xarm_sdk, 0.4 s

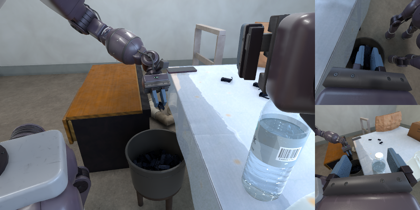R 499 -287 851, 65 76 -7, 76 -64 5, 94. L 553 146 568, -14 -76 -63, -98 18 0, 19. Camera 294 -391 889, 37 79 -49, 90 -43 -2
right.set_servo_cartesian([498.6, -286.6, 851.2, 145.1, -85.1, 84.6])
right.set_gripper_position(850)
left.set_servo_cartesian([553.2, 146.0, 568.3, 179.6, -51.0, -100.1])
left.set_gripper_position(172)

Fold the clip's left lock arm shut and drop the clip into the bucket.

right.set_servo_cartesian([498.7, -286.5, 851.0, 145.3, -85.1, 84.4])
left.set_servo_cartesian([535.7, 153.9, 476.1, 180.0, -49.5, -100.3])
left.set_gripper_position(88)
